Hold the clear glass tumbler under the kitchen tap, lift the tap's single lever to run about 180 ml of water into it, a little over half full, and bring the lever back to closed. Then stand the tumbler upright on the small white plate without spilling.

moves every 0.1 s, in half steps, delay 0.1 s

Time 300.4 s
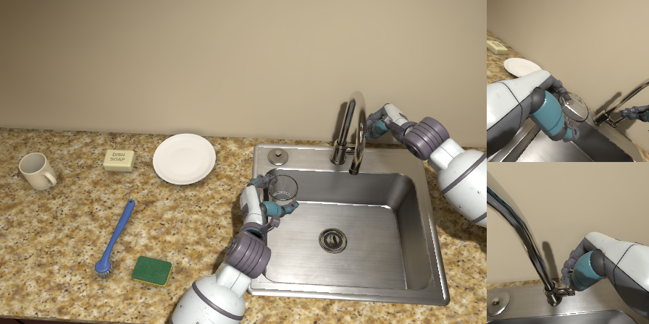C555 R585764470447582521537500593000t522547652i530561653m506569654e672743342 L527762418571547553560500420069t521489653i530399655m506400655e440785283

Rt500510497i499495498m501495498 L610496513500512500500e500394551
Rt501512496i500493497m501493497 L608496512500512500500e508392551
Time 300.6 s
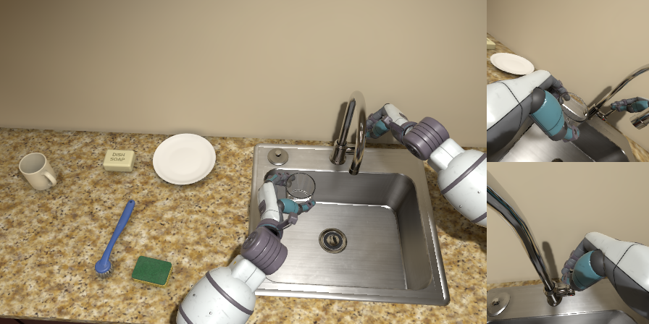C555 R585764470447582521537500593000t522547653i529561654m505569655e672743342 L539762419573547550556500417069t521489653i530399655m506400655e440775289

Rt501515495i500491497 L604496511500512500500e517390549
Rt502518494i500490496m500492497 L594494511500512500500e523388547
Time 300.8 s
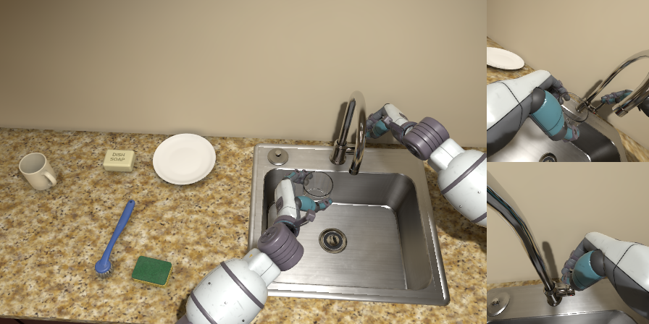C555 R585764470447582521537500593000t522547653i530561654m506569655e672743342 L550762420575547547553500415069t521489653i530399655m506400655e442764294

Rt502520493i499488495m500491496 L580494509500510500500e527396540
Rt502522492i499487494m501490496 L562496509498508500500e528426529
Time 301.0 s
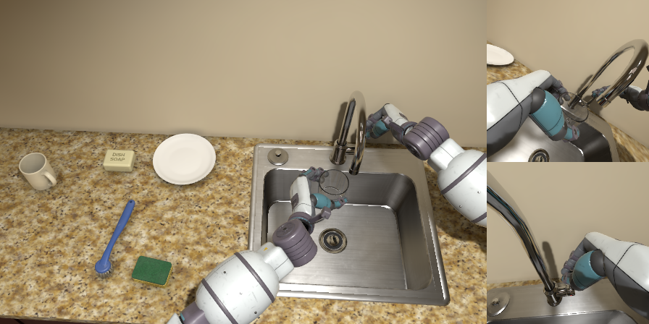C555 R585764470447582521537500593000t522547653i530560654m505569655e672743342 L559762421577547544549500413069t521489653i530399655m506400655e445754298

Rt502523490m501490495 L542496504e524464518
Rt503524490i499486493m501489495 L526498502500502500500e518490511
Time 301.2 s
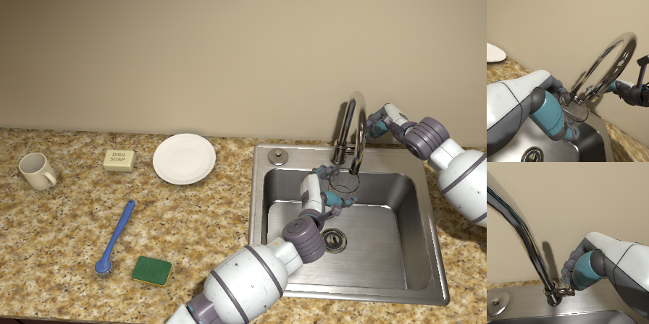C555 R585764470447582522537500593000t522548653i531560654m506569655e672743342 L564762422578547542547499412068t521489653i530399655m506400655e448749300

L512496501
hold
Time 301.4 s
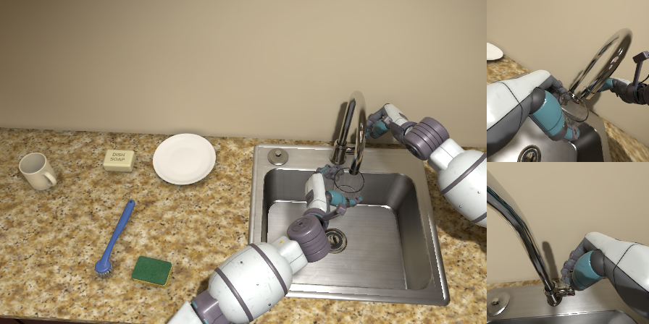C555 R585764470447582522537500593000t522548652i530560653m506568655e672743342 L566761422578547542547500412068t521489653i530399655m506400655e449749301

hold
Ri499486494
R501500496500500500500
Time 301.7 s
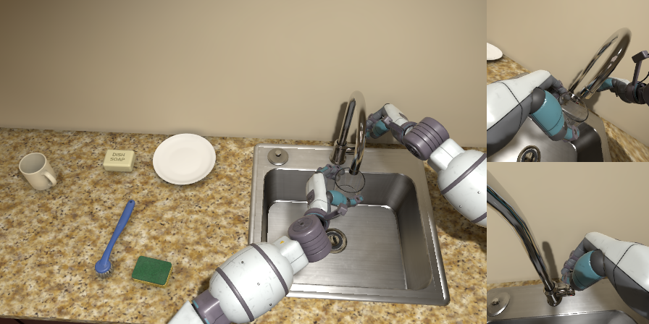C555 R585764470447582522537500593000t522548652i530560653m506568655e672743342 L566761422578547542547500412068t521489653i530399655m506400655e449749301

R501500488504500499500
R499502477513500499500t502523491i496488494
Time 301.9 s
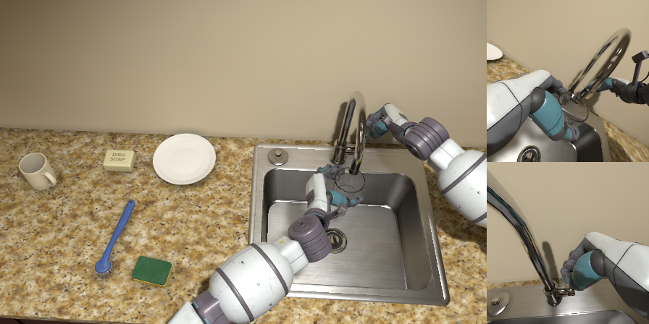C555 R585764469447582522537499593000t522548652i533559653m506569655e673744341 L566761422578547542547500412068t521489653i530399655m506400655e449749301

R500504465516500500500e523534466
R500508457520500501500e524540461
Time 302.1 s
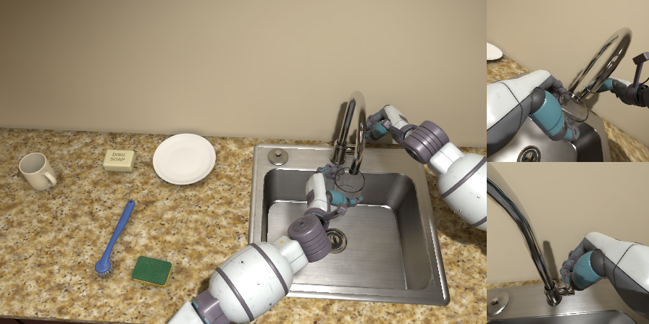C555 R584764467447581527537494593000t522548652i531560654m506569655e675748338 L566761422578547542547500412068t521489653i530399655m506400655e449749301

R499512461518500500500i499486494e522544460
R500512467515500499500e516540467
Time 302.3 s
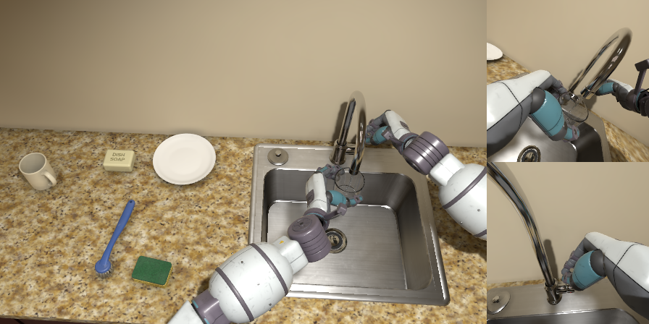C555 R584765464448579533537486592000t521547652i529560653m506570655e677752334 L566761422578547542547500412068t521489653i530399655m506400655e449749301

R501510480508500500500e509522482
hold
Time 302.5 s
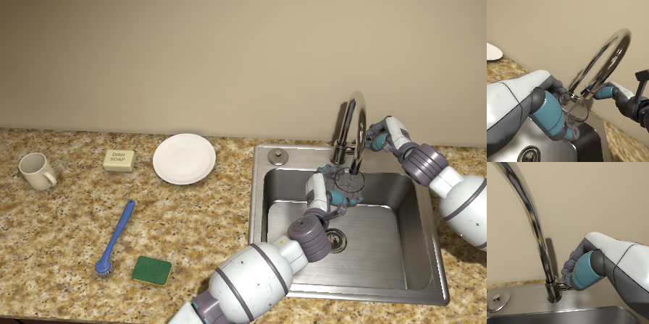C555 R584765461448577537537481591000t521547652i530559654m506572656e678755332 L566761422578547542547500412068t521489653i530399655m506400655e449749301

hold
Lt503473497i499518498m501511498
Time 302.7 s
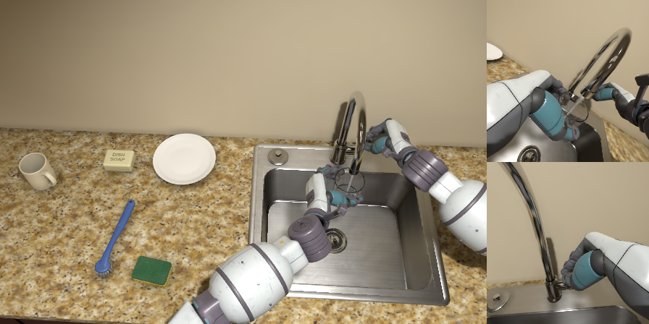C555 R584766461448577538537480591000t521547653i530559654m506572656e678755332 L566761422578547542547500412068t521489653i530399655m506400655e449749301

hold
hold
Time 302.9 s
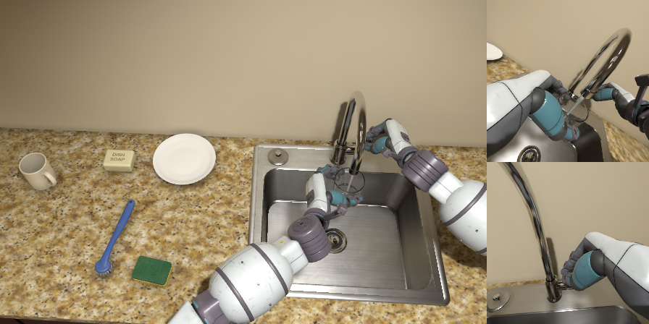C555 R584766461448577538537480591000t521547653i530559654m506572656e678755332 L566761422578547542547500412069t521489653i529399655m506400655e449749301

hold
Rm501485493
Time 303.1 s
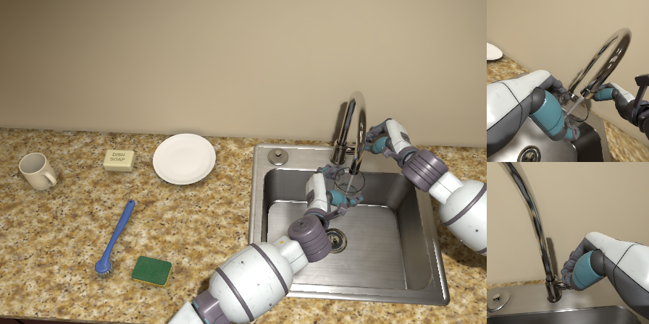C555 R584766461448577538537480591000t521547653i530559654m506572656e678755332 L566761422578547542547500412069t522489653i529399655m506400655e449749301

hold
hold
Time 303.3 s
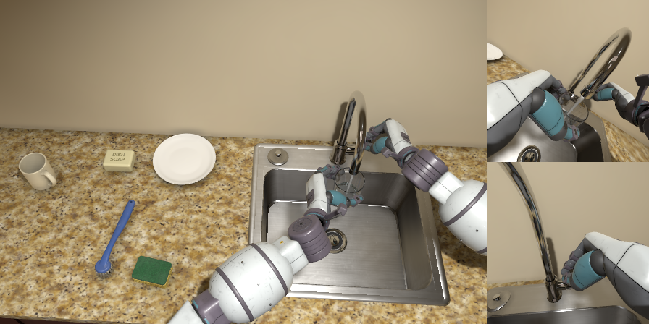C555 R584766461448577538537480591000t521547653i530559654m506572656e678755332 L566761422578547542547500412069t522489653i529399655m506400655e449749301

hold
hold
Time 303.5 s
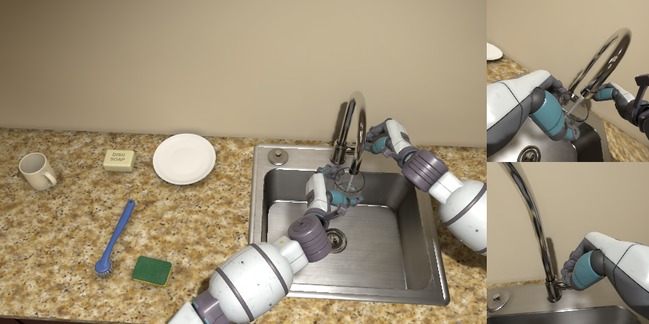C555 R584766461448577538537480591000t521547653i530559654m506572656e678755332 L566761422578547542547500412069t522489653i529399655m506400655e449749301

hold
hold
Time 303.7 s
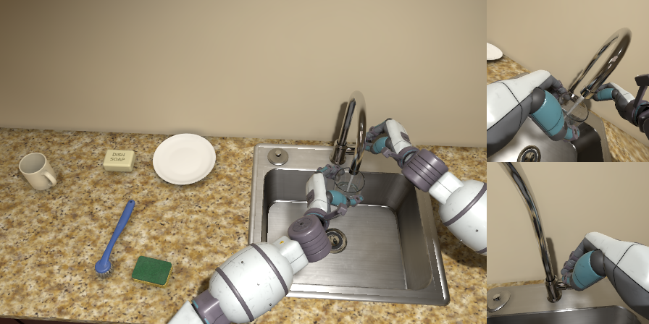C555 R584766461448577538537480591000t521547653i530559654m506572656e678755332 L566761422578547542547500412069t522489653i529399655m506400655e449749301

hold
hold
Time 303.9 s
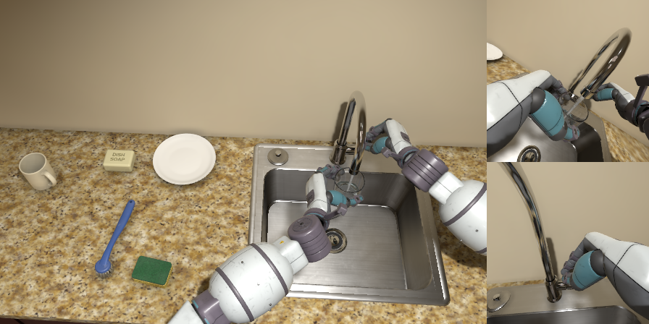C555 R584766461448577538537480591000t521547653i530559654m506572656e678755332 L566761422578547542547500412069t522489653i529399655m506400655e449749301

hold
hold
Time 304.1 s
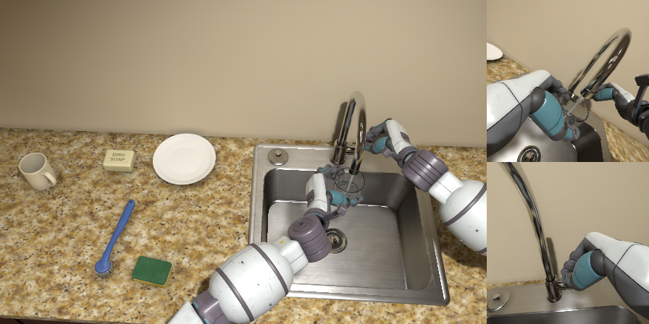C555 R584766461448577538537480591000t521547653i530559654m506572656e678755332 L566761422578547542547500412069t522489653i529399655m506400655e449749301

hold
hold
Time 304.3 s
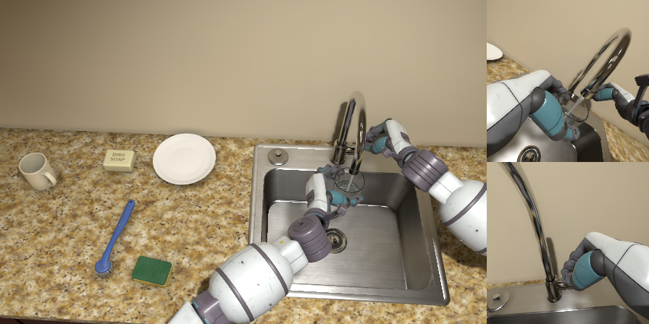C555 R584766461448577538537480591000t521547653i530559654m506572656e678755332 L566761422578547542547500412069t522489653i529399655m506400655e449749301

hold
hold
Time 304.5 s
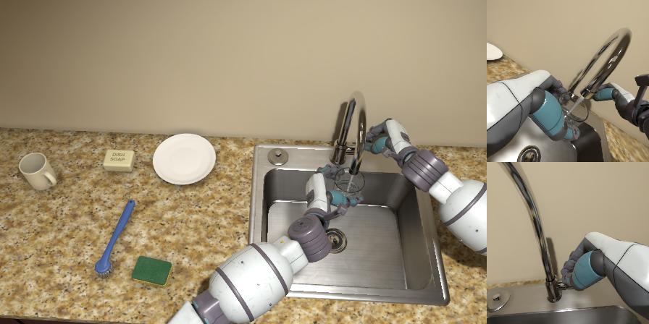C555 R584766461448577538537480591000t521547653i530559654m506572656e678755332 L566761422578547542547500412069t522489653i529399655m506400655e449749301

hold
Rt504523491
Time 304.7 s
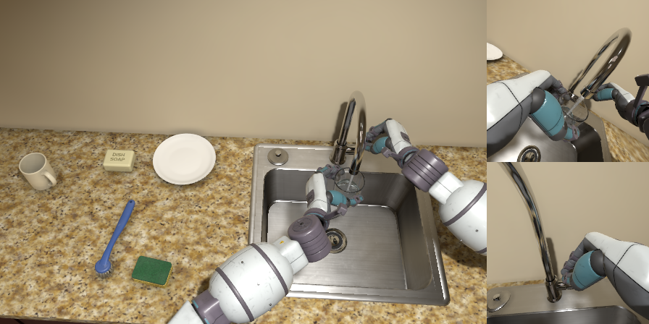C555 R584766461448577538537480591000t521547653i530559654m506572656e678755332 L566761422578547542547500412069t522489653i529399655m506400655e449749301

hold
hold
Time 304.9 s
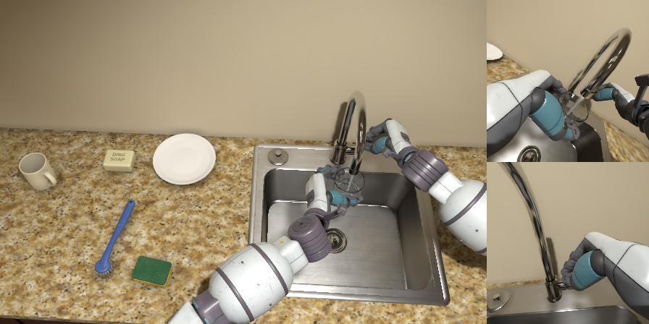C555 R584766461448577538537480591000t521547653i530559654m506572656e678755332 L566761422578547542547500412069t522489653i529399655m506400655e449749301

hold
hold
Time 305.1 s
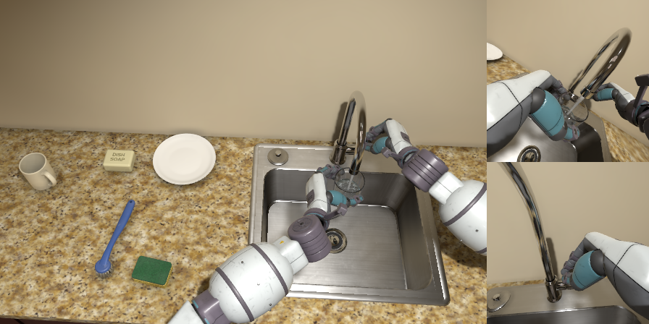C555 R584766461448577538537480591000t521547653i530559654m506572656e678755332 L566761422578547542547500412069t522489653i529399655m506400655e449749301

Rm500484493
hold
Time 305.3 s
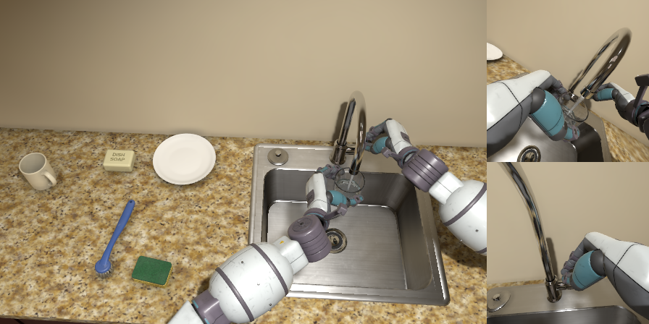C555 R584766461448577538537480591000t521547653i530559654m506572656e678755332 L566761422578547542547500412069t522489653i529399655m506400655e449749301

hold
hold
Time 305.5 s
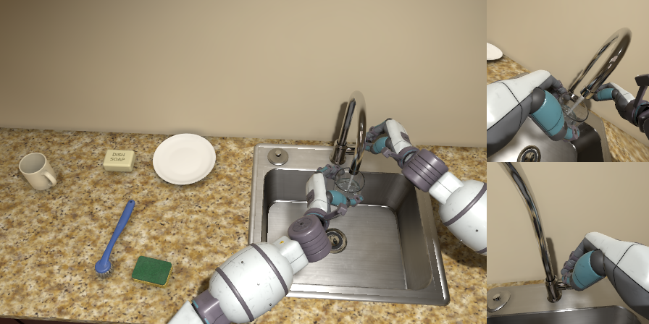C555 R584766461448577538537480591000t521547653i530559654m505571656e678755332 L566761422578547542547500412069t522489653i529399655m506400655e449749301

hold
hold
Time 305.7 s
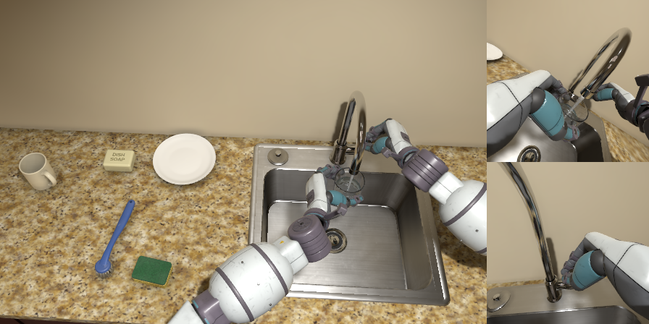C555 R584766461448577538537480591000t521547653i530559654m504571656e678755331 L566761422578547542547500412069t522489653i529399655m506400655e449749301

hold
Rt503523492
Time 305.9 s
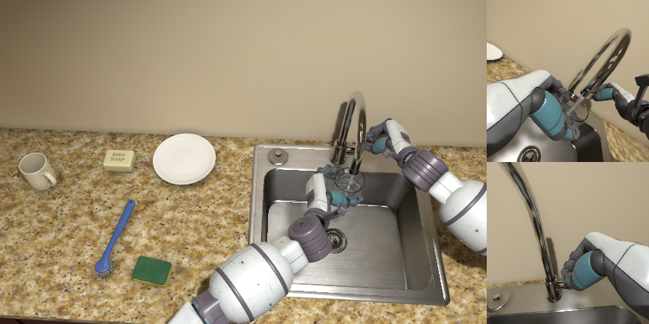C555 R584766461448577538537480591000t521547653i530559654m504571656e678755331 L566761422578547542547500412069t522489653i529399655m506400655e449749301

hold
hold
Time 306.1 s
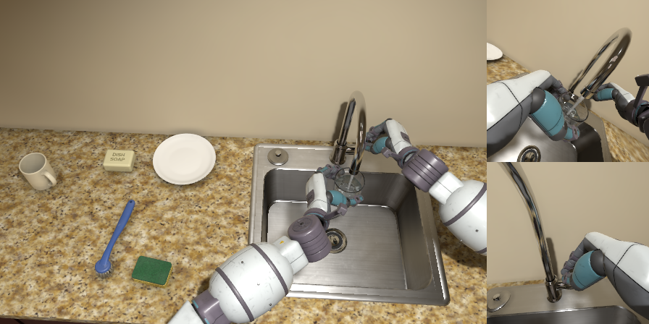C555 R584766461448577538537480591000t521547653i530559654m504571656e678755331 L566761422578547542547500412069t522489653i529399655m506400655e449749301

R500504498496500501500t503523491
R501500511489500501500
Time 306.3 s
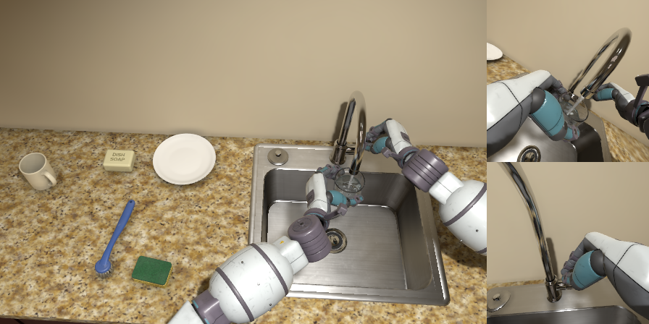C555 R584766461448577538537480591000t521547653i530559654m504571656e678755332 L566761422578547542547500412069t522489653i529399655m506400655e449749301

R503496523481500503500 L500498500
R504494534477500503500t503524491
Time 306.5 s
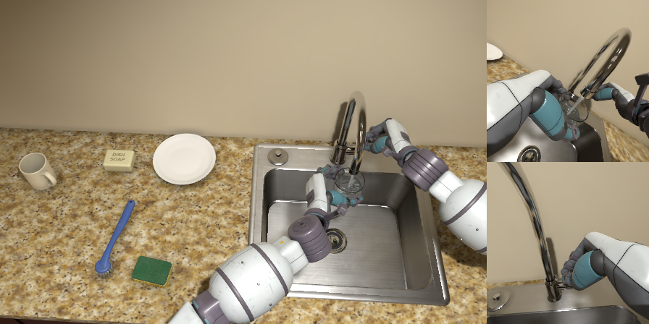C555 R584765462448578535537483591000t521547653i530559653m504570655e677752334 L566761422578547542547500412069t522489653i529399655m506400655e449749301

R505494540475500502500
R505498538477500503500
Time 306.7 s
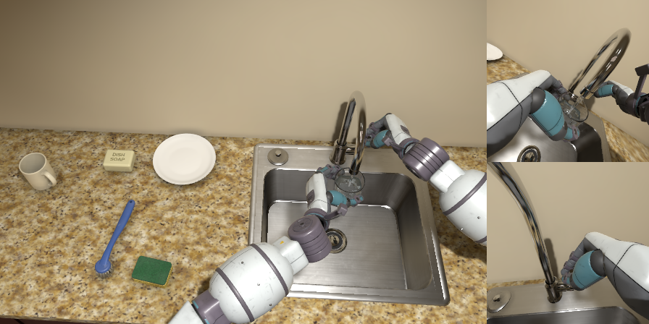C555 R584764465447580529537491592000t521547653i530559653m504569655e675747338 L566761422578547542547500412069t522489653i529399655m506400655e449749301

R504498534479500501500t502524491
R504500526485500501500m502488494
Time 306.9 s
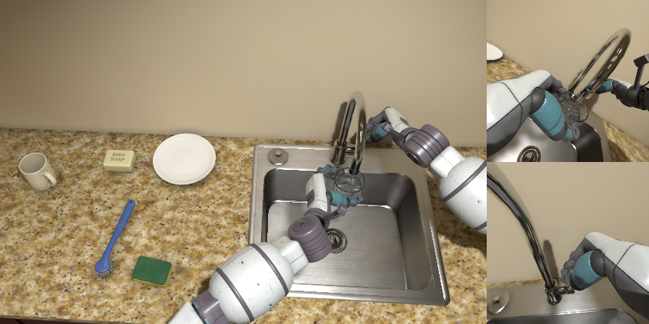C555 R585764469447582522537499593000t522547653i530559653m504567654e672743342 L566761422578547542547500412069t522489653i529399655m506400655e449749301

R502500517491502502500
R504500509496502501500m502490495
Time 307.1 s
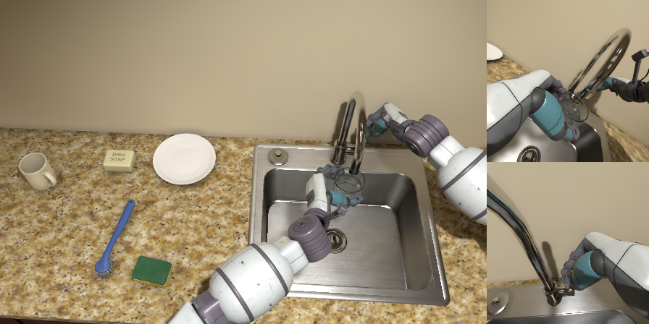C555 R584764471447583518537503593000t522546653i530559653m505565654e671741344 L566761422578547542547500412069t522489653i529399655m506400655e449749301

Ri499487494
R504500507m501491496
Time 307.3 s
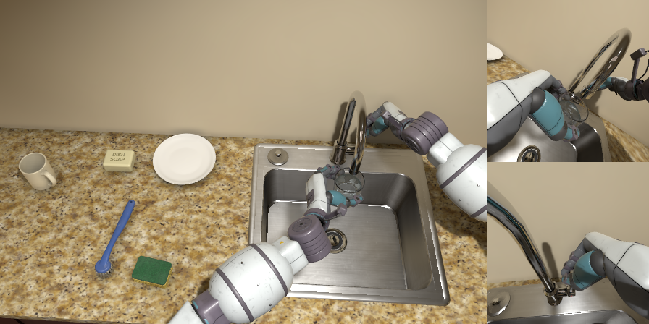C555 R584764471447583518537504593000t521546653i530558653m506565654e670740344 L566761422578547542547500412069t522489653i529399655m506400655e449749301

hold
R502502500500500500500i495491496
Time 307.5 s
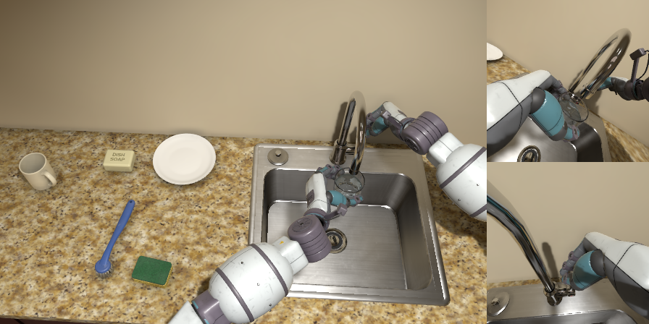C555 R584764471447583518538504593000t521546653i534555652m506565654e670740344 L566761422578547542547500412069t522489653i529399655m506400655e449749301

R502502500
Rt502526490
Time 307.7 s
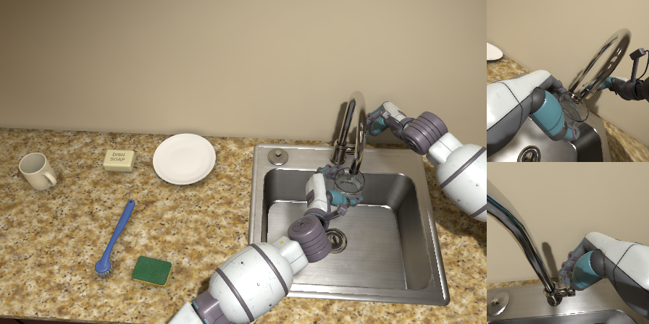C555 R584764471447583519538503593000t521547653i533557653m506565654e671740344 L566761422578547542547500412069t522489653i529399655m506400655e449749301

Rt503525490i497488494
Rt503525491
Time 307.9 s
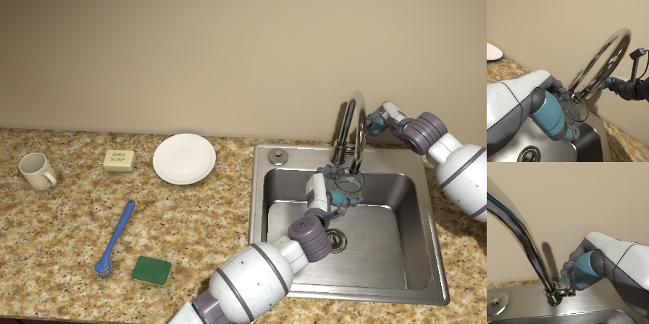C555 R584764471447583519538503593000t520547653i531558653m506565654e670740344 L566761422578547542547500412069t522489653i529399655m506400655e449749301

R502500500500500500500
Rt504526490
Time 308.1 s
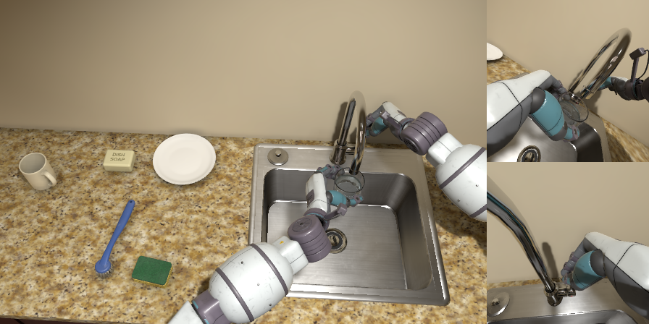C555 R584764471447583519538503593000t520547653i530557653m506565654e670740344 L566761422578547542547500412069t522489653i529399655m506400655e449749301

Rt504525490i499488494
Ri500489494
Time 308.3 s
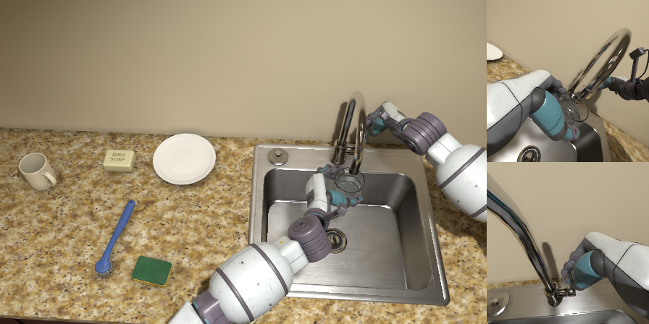C555 R584764471448583519538503593000t520547653i530557653m506566654e670740344 L566761422578547542547500412069t522489653i529399655m506400655e449749301

Rt503518493i499492496m501493497
Rt499504498i498499499m500497499 L493498502
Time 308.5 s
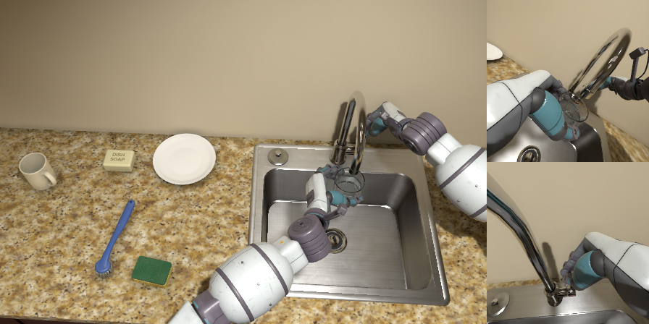C555 R584764471448583519538503593000t520548653i534556652m506566654e671740344 L566761422578547542547500412069t522489653i529399655m506400655e449749301

Rt498496500i498504501m499500500 L486498505
Ri500504501m500501500 L473498510500498500500
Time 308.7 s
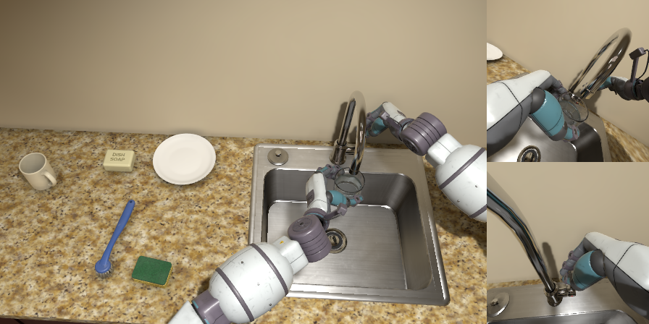C555 R584764471448583519538503593000t520545653i532558653m506566654e670740344 L564761423578547542547500412069t522489653i529399655m506400655e448749301

Rt498497500 L462498513500496500500
Ri499502501m500502500 L448500518500492500500e480494491
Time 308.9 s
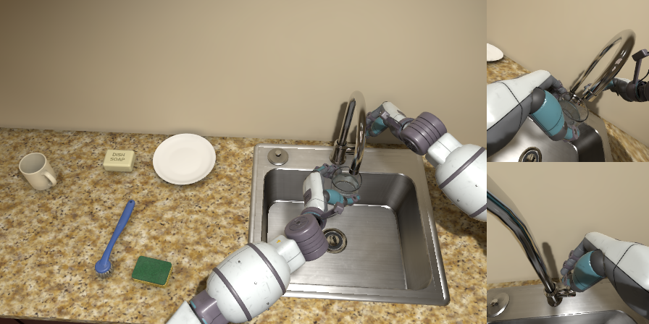C555 R584765471448583519538503593000t520543653i532560653m506567654e670740344 L562761424577547542548500412069t522489653i529399655m506400655e447750300

Rt499498500i499503500m500503500 L439500522500492500500
Rt500495500i499509500m500507500 L428498525500492500500
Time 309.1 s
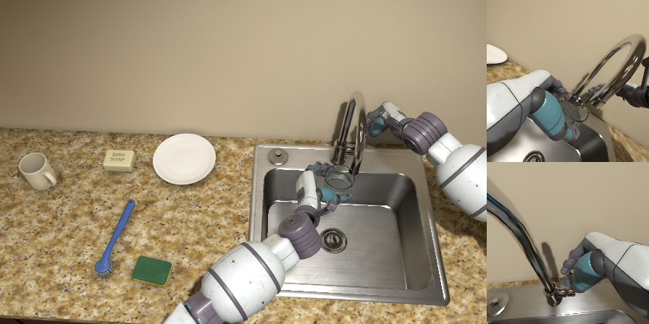C555 R584765471447583519538503593003t519542653i531562654m506568654e671740344 L555762427576547545551500414069t522489653i529399655m506400655e444749299

Rt501491500i500516501m500510500 L416498531500492500500e471492485
Rt502489500i500518501m500512500 L407500535500490502500e471486485
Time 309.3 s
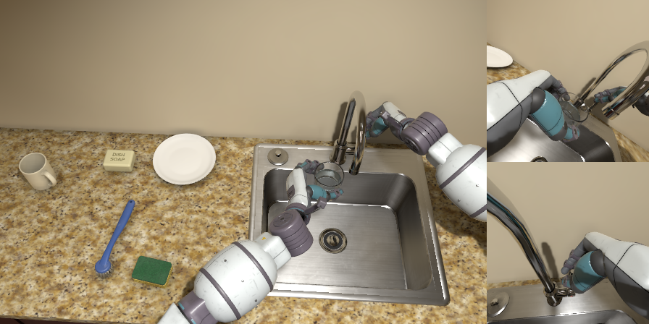C555 R584765471447583519538503593013t519538653i531569654m506573654e671740344 L546762430575547547554500416069t522489653i529399655m506400655e442749297

Rt502489500i499516501m500512500 L405500534500490502500e473488485
R506498501500500502500t501491500i499513500m500511500 L403500534500490500500e473490485
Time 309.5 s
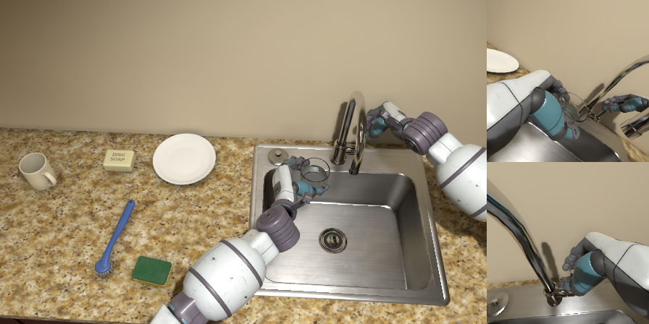C555 R584764471447583519538503593030t521531653i531581655m506581654e671740344 L536762434572548550557500418069t522489653i529399655m506400655e439747296

R512496503498500501500t501495500i499507500 L403500534500492500500e475490486
R516494500t500499500 L403500536500490500500e479492486
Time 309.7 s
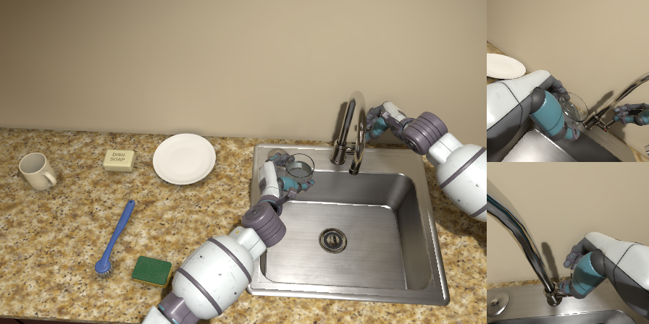C555 R585764471447583518538504593039t521527653i530586655m506586654e671741344 L529762437571548551558500419069t522489653i529399655m506400655e436746294

R517492496t500501500i500501500 L405500536500490500500e482488489
R523490491 L405500536500490500500e485488492
